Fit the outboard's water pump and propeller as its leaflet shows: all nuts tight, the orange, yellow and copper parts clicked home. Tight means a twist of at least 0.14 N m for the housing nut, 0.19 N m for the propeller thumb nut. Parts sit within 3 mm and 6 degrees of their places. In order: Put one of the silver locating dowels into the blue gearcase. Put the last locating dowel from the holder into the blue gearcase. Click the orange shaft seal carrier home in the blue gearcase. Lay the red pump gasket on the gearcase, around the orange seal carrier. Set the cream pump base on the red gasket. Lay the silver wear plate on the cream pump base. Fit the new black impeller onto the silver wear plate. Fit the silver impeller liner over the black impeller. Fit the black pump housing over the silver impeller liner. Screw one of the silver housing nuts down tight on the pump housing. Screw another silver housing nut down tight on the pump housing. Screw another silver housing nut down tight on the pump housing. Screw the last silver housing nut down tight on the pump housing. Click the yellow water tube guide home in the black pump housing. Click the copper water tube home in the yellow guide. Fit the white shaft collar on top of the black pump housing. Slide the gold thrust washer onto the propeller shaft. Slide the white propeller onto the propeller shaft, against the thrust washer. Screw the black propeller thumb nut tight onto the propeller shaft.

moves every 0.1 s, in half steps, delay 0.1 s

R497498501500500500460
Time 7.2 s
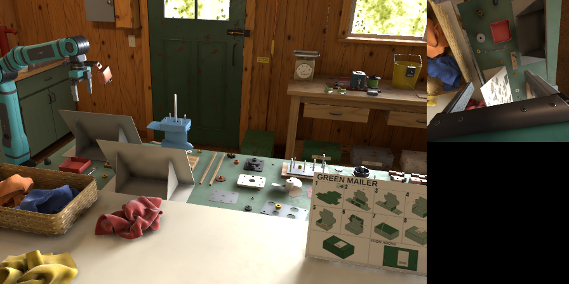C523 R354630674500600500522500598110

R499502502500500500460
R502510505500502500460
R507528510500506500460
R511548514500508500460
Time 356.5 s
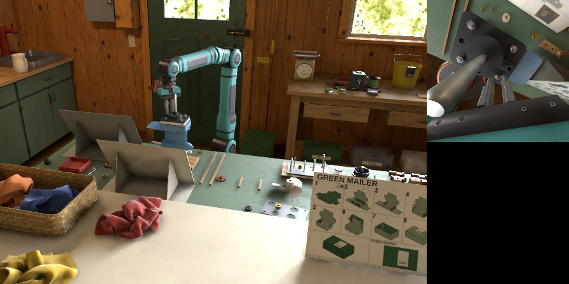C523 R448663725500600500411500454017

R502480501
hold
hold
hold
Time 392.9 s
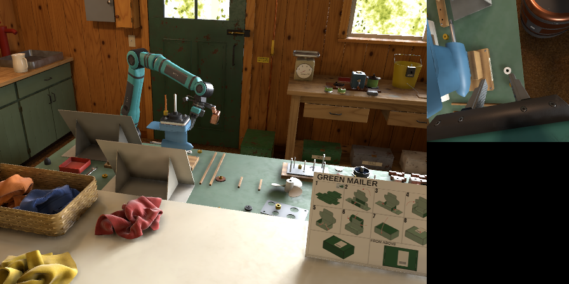C523 R474700746466593486506518598048

R496578505514466513500
R494574504514468513500
R495564502515470511500
R495558502513474510500
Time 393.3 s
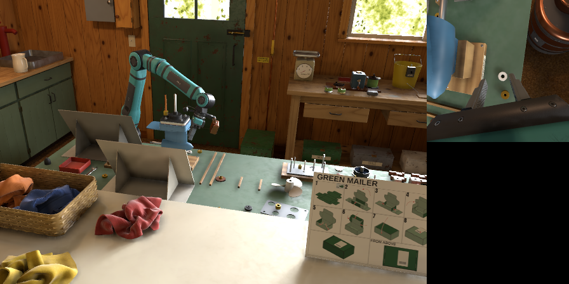C523 R473715746461591486484508598048

R495548502509480509500
R495538502508484506500
R497526501505488504500
R497518501504492502500
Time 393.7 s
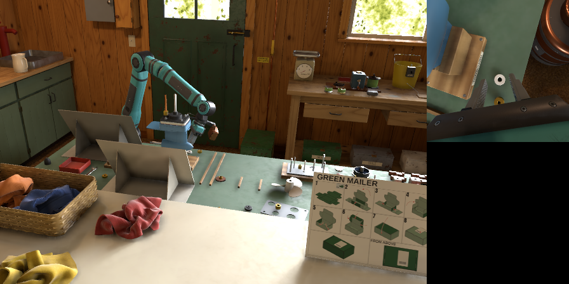C523 R472723746459590487472501596048

R499508502502496501500
hold
R499498502
hold
hold
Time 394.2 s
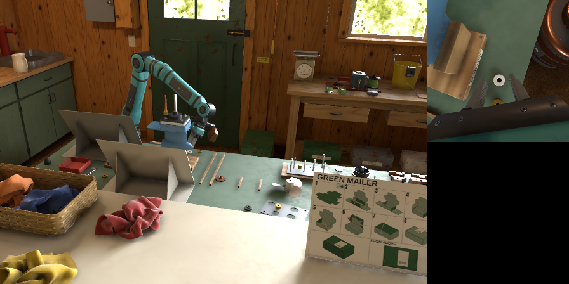C523 R472725746458590487470500595048

R497506501
R497518501
R497530501
R497536501
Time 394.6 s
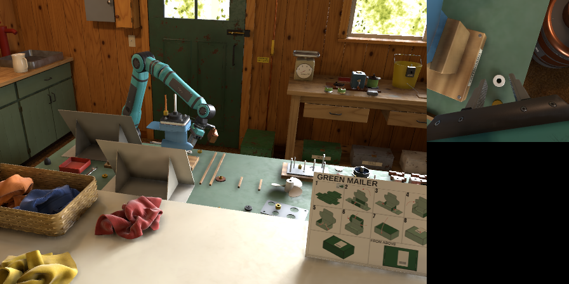C523 R472728746458590487470500595048

R497532501
R499526502
R499514502500500500500
hold
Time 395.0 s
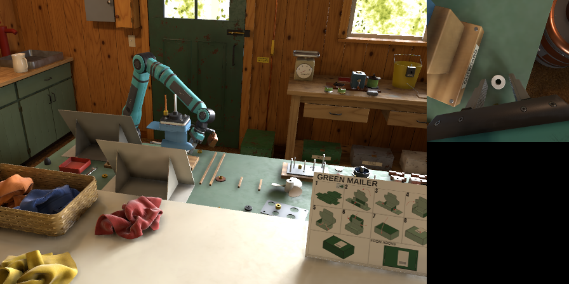C523 R472734746458590487470500595048

hold
R499496502500500500473
hold
hold
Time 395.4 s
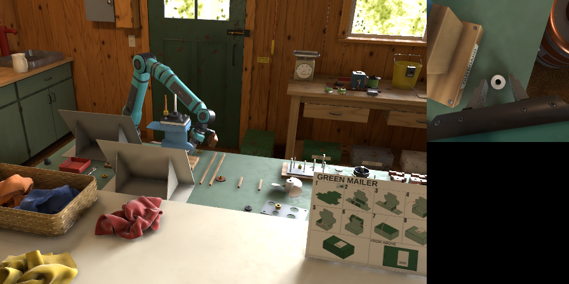C523 R472734746458590487470500595029

hold
hold
hold
R499498502500500500490
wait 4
R499488502
R497476501
R497456501498498499500
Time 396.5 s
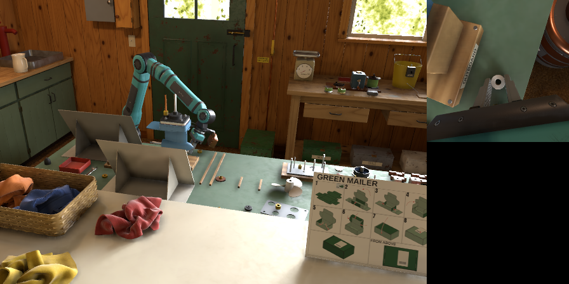C523 R472733746458590487470500595028

R496436500499496497500
R493412497500490496500
R489394491498484495500
R488386488498482495500
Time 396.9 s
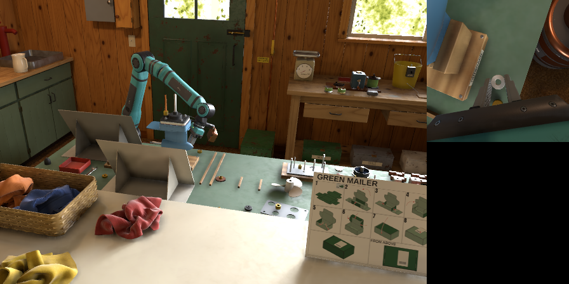C523 R471720745460591485466501594028

R488382488496480494500
R487380485497482497500
R485378484497482497500
R484378482496482498500
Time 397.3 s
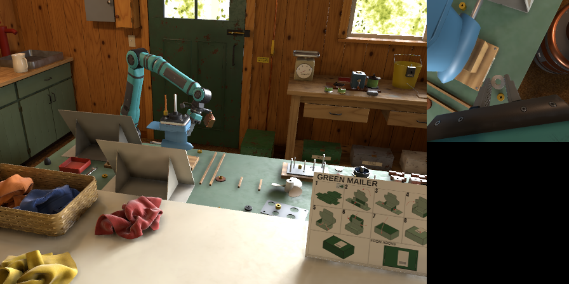C523 R469699742466592479455503589028

R482378481496480498500
R482380481497482501500
R483380479497482501500
R482380477498482504500
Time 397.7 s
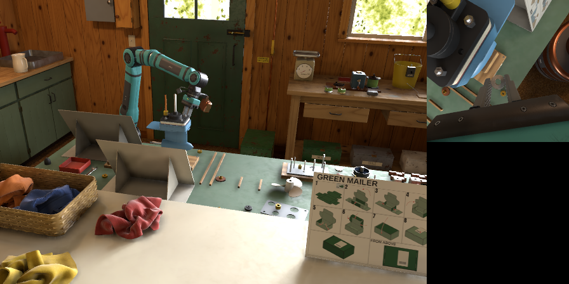C523 R466676738470592474444505583028

R480380476498484504500
R479382473498484505500
R480384471498484505500
R481388465499484506500
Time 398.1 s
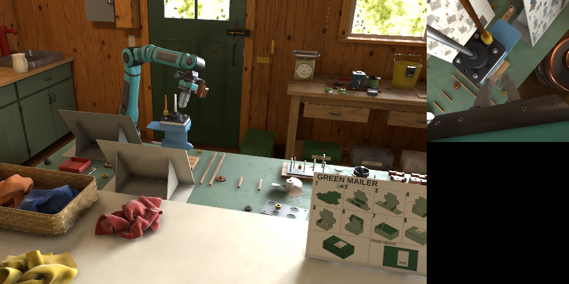C523 R463654733471591470435504576028

R480392461499486506500
R479406453499488506500
R478422451500490504500
R482446448500494504500
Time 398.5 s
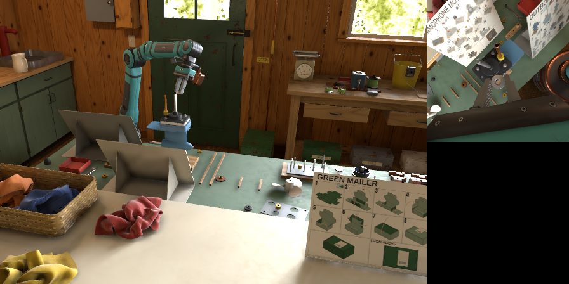C523 R459635725471590467428502569028

R484464449
R489480456501500503500
R491490465
R495498478
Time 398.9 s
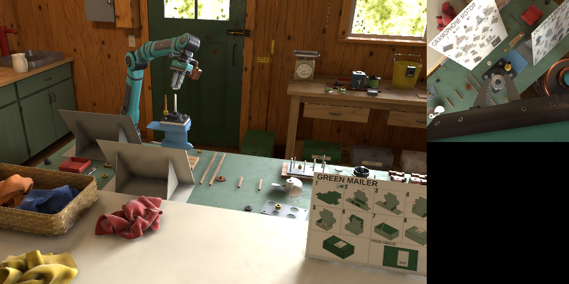C523 R457629716470590468427500568028

R496502489
R499504497
R499506502
R499508502
